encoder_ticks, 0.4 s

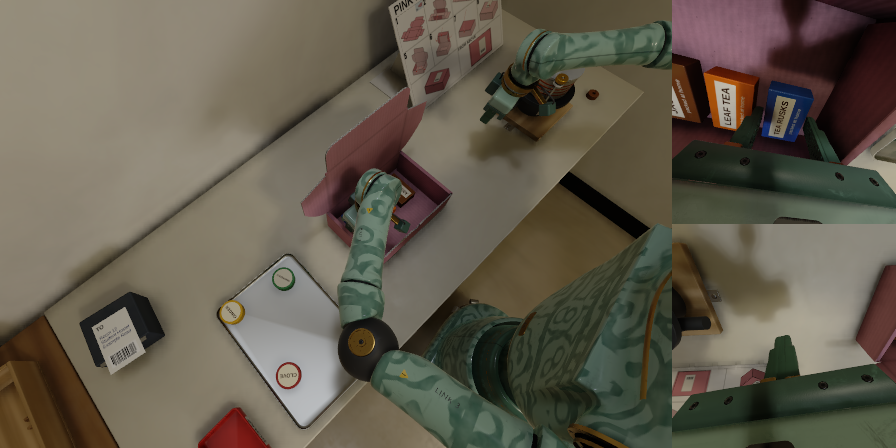R joints 97 72 -90 113 110 -97 69, 483 -364 132, 16 -1 -99, -4 100 -2, 0. L joints 83 9 -87 71 91 -93 84, 585 13 33, 21 -3 -98, 15 99 0, 57. Torso joints 265. Base. Camera 394 303 827, 27 -28 -92, -77 -63 -3
3151,2862,1023,3331,3297,949,2831,0,2996,2149,1060,2860,3088,987,3001,57,265,0,0,2048

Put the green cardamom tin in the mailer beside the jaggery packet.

3151,2861,1023,3332,3297,948,2833,0,3093,2251,1087,3024,3226,868,3089,57,265,0,0,2048
